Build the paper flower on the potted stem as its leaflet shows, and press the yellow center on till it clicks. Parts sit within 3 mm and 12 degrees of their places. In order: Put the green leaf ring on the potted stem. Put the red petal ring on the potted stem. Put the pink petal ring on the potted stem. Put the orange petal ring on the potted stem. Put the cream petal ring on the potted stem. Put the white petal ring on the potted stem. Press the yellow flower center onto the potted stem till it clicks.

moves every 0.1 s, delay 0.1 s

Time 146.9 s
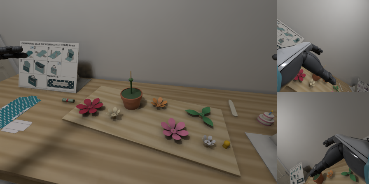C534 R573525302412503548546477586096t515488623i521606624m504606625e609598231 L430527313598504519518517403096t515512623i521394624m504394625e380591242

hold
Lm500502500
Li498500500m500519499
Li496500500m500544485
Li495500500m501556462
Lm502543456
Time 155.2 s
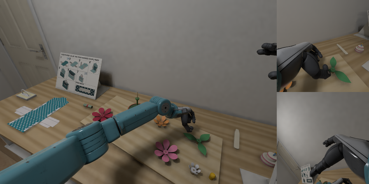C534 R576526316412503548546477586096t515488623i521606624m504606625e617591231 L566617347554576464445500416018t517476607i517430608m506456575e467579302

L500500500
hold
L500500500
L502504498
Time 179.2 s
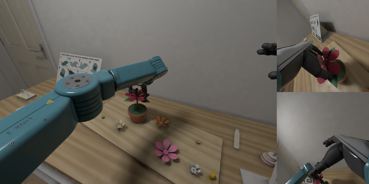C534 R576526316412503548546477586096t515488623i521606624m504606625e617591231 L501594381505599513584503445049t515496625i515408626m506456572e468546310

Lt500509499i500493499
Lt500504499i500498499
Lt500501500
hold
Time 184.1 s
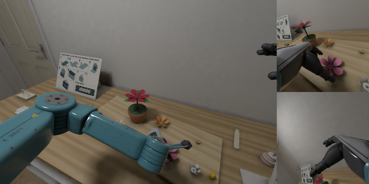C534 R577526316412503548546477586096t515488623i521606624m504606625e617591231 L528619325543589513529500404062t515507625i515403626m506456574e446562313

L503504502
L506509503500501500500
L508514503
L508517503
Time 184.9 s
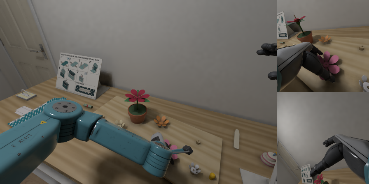C534 R577526316412503548546477586096t515488623i521606624m504606625e617591231 L531629326543589512528500404062t515507625i515403626m506456574e449567311

hold
hold
hold
Lt500495500i500500499
Lt500490500i500506499
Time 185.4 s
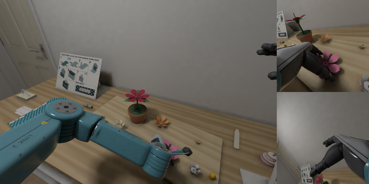C534 R577526316412503548546477586096t515488623i521606624m504606625e617591231 L531630326543589513528500404061t515506625i515404627m506456574e449567311

Lt500489500i500506499
Lt500491499
Lt500497500i500505499
Lt500503500i500503500
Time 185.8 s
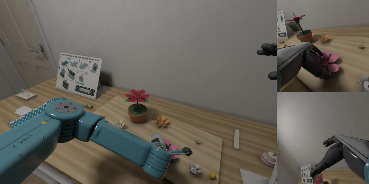C534 R577526316412503548546477586096t515488623i521606624m504606625e617591231 L531630326543589512528500404047t515495624i515410626m506456574e449567311

Lt500499500i500499500
Lt500494500i500502500m500500498
L500499500m500500497
L500497500m500500497
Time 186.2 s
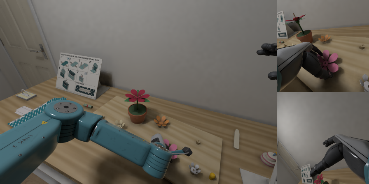C534 R577526316412503548546477586096t515488623i521606624m504606625e617591231 L531629326543589512528500404045t515494624i515412625m506456573e449567311

L500495500t500495500i500504500m500500497
L500494500t500495500m500500497
L500492500t500495500i500504500m500500497
L499490500t500495500i500504500m500500497
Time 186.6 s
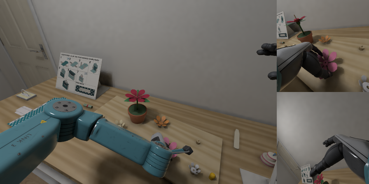C534 R577526316412503548546477586096t515488623i521606624m504606625e617591231 L531627326543589513528500404042t515492624i515413625m506456569e449566311

L500488500
L500485500
L500488500
L500494500t500498500
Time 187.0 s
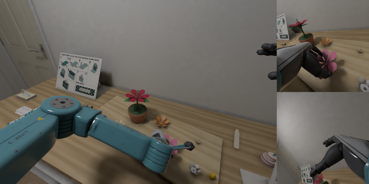C534 R577526316412503548546477586096t515488623i521606624m504606625e617591231 L531621326543589513528500404041t515491624i515414625m506456567e448564312

Li500503500m500500501
Lt500499500i500502500m500500502
Lm500500503
L499497502t500499500i500501500m500500503e500495501
L498492504e499491502
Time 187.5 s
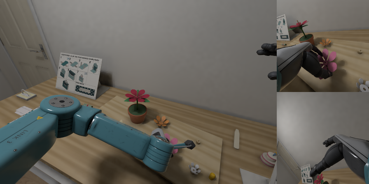C534 R577526316412503548546477586096t515488623i521606624m504606625e617591231 L531621326543589513528500404042t515492624i515414625m506456569e448563312

L496484507499499502500
L494475511499498503500t500497500i500503500
L493465515499497504500i500504500
L491458517499497505500t500496500m500500499e496471503
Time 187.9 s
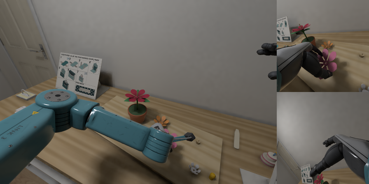C534 R577526316412503548546477586096t515488623i521606624m504606625e617591231 L529614329541590512529500404042t515492624i515413625m506456571e447558313

L490454519498497506500t500497500e495468502
L490453520498497506500t500498500i500502500e496469501
L489457522498497506500e495474500
L488462524498497506500t500499500m500500501e496478499
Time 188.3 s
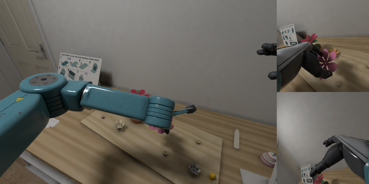C534 R577526316412503548546477586096t515488623i521606624m504606625e617591231 L525593338532594512534500406041t515492624i515414625m506456570e445543314

L485469528499497505500e495480498
L483478531499497505500i500501500
L481487536499497505500m500500501
L479494539499497505500m500500501
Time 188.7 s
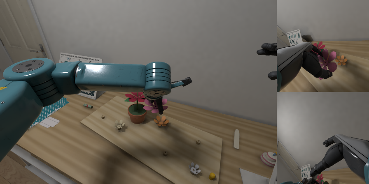C534 R577526316412503548546477586096t515488623i521606624m504606625e617591231 L519583349525596511538501407042t515492624i515414625m506456571e443538314

L478498541499497505500
L478499541499497505500m500500501
L479499539499497505500
L480499537499497505500t500499500
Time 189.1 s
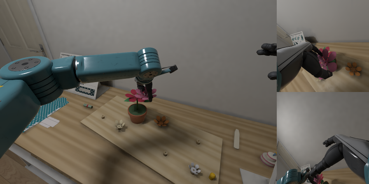C534 R577526316412503548546477586096t515488623i521606624m504606625e617591231 L510581366518598510541502409042t515492624i515414625m506456572e442537314

L483499532499497504500e508497499
L487499525500498503500
L492498516
hold
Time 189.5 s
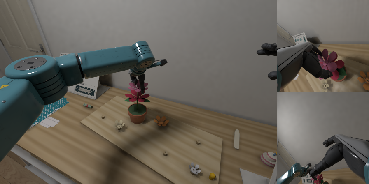C534 R577526316412503548546477586096t515488623i521606624m504606625e617591231 L502580379511599508545502411042t515492624i515414625m506456572e445537313

L499500501
hold
hold
L500504500
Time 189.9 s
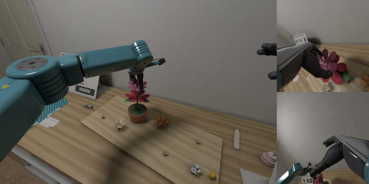C534 R577526316412503548546477586096t515488623i521606624m504606625e617591231 L501580381511599509545503411042t515492624i515414625m506456572e446537313

L500507501
L500509501499500499500
L500509500
L500508500
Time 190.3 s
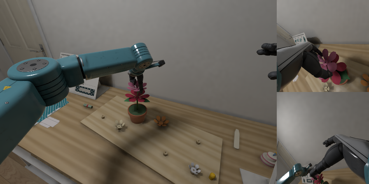C534 R577526316412503548546477586096t515488623i521606624m504606625e617591231 L501582381512599508545502411042t515492624i515414625m506456572e446538314

L500505500
L500504500
L500503500
L500503500
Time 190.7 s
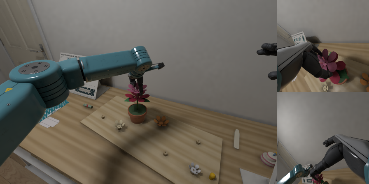C534 R577526316412503548546477586096t515488623i521606624m504606625e617591231 L501585381512599508545502411042t515492624i515414625m506456572e445540314

L500503500
L500504500
L500504500
L500505500
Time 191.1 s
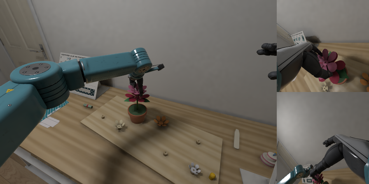C534 R577526316412503548546477586096t515488623i521606624m504606625e617591231 L501586381512599508545502411042t515492624i515414625m506456572e445540314

L500507500
L500509500
L500509500
L500508500
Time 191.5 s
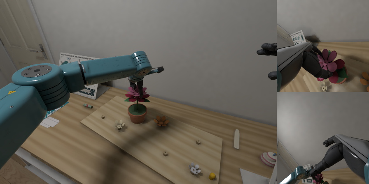C534 R577526316412503548546477586096t515488623i521606624m504606625e617591231 L501589381512599508545502411042t515492624i515414625m506456572e445542314

L500508500
L500505500
L500502500
hold
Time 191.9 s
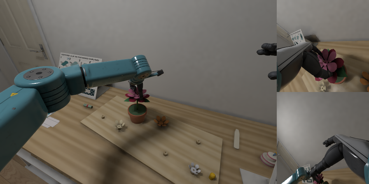C534 R577526316412503548546477586096t515488623i521606624m504606625e617591231 L501592381512599508545502411042t515492624i515414625m506456572e445543314

hold
Lt501500500i500500501m500500501
L500501500t500503501i500497501
Lt500508500i500493500m500500502
Lt500509500i500492500
Lt500509499i500492499
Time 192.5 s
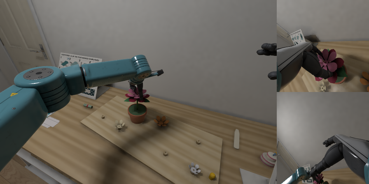C534 R577526316412503548546477586096t515488623i521606624m504606625e617591231 L501592381512599508545502411046t515495625i515411626m506456574e445543314

Lt500508499i500494499
Lt500507499i500495499
Lt500506500
L500502500t500505500
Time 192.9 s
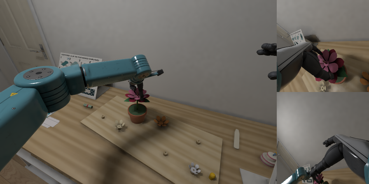C534 R577526316412503548546477586096t515488623i521606624m504606625e617591231 L501592381512599508545502411055t515501624i515405625m506456574e445543314

hold
L500502500i501499500
L500501500t500497500i501504501m500500499
Lt500494501i500507501m500500497
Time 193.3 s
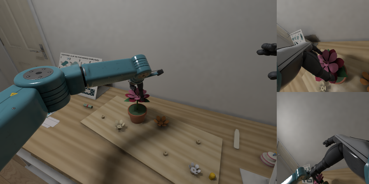C534 R577526316412503548546477586096t515488623i521606624m504606625e617591231 L501592381512599508545502411060t515505624i515403625m506456574e445543314

hold
L500500500t500495501m500500497
L500497500i500502500m500500497
L500490500m500500497
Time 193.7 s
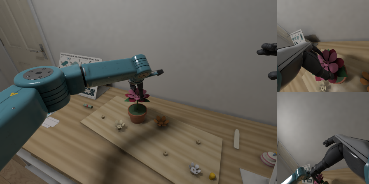C534 R577526316412503548546477586096t515488623i521606624m504606625e617591231 L501592381512599508545502411052t515500625i515409626m506456571e445543314

L499483500t500502499i500496499m500500504
L496476498t500503499e496485499
L491471495i500496500e489482498
L488471494e487484498
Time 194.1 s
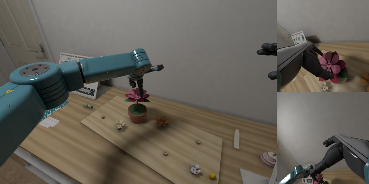C534 R577526316412503548546477586096t515488623i521606624m504606625e617591231 L500585381512599508545502411053t515500625i515407625m506457573e444539314

L490476495e490487498
L494485497
L498494499
hold
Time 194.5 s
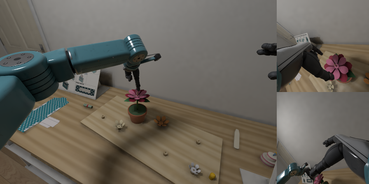C534 R577526316412503548546477586096t515488623i521606624m504606625e617591231 L496575379512599508545502411055t515501624i515405626m506456574e440534313

hold
L506501498501498499500t500497500i500502500
L514502495501496498500
L526503491502494497500t500495501i500504501m500500497
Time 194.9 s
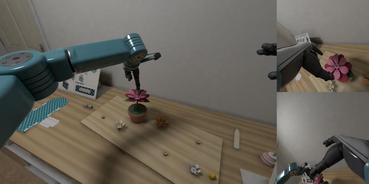C534 R577526316412503548546477586096t515488623i521606624m504606625e617591231 L498575378513599509547502412054t515500624i515406626m506456574e442534313

L536503489504492496500t499500500i500499500m499500500
L544505486505491494500t500496500i500503500m500500499
L549506485505489493500i500503500m500500498
L551506484505488493500e547503491
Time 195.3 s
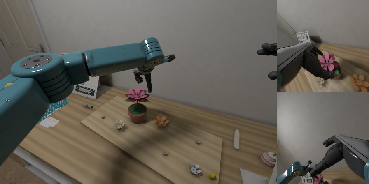C534 R576526316412503548546477586096t515488623i521606624m504606625e617591231 L511576374517597515555503417050t515497625i515408626m506456573e451536313

L550506484506489493500t500501500i500498500m500500502
L545509485506490494500t500503500i500498500m500500503
L538515487505490494500i500499499
L527525491504492495500
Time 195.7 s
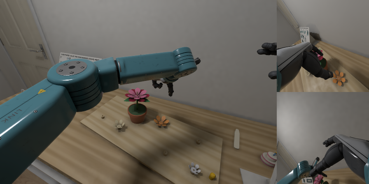C534 R576526316412503548546477586096t515488623i521606624m504606625e617591231 L532579368524594526569503427048t515496625i515409626m506456574e471538308

L516534495503494496500
L506542498502495497500
L500547500502496498500
L498549501502497498500
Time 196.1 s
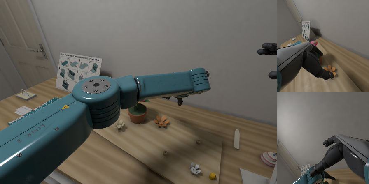C534 R576526316412503548546477586096t515488623i521606624m504606625e617591231 L540592365526591532576501435049t515497625i515409625m506456574e480547304

L497549501502497498500e501535495
L497545500502497498500e502533493
L497540500501497498500
L498529500501498498500
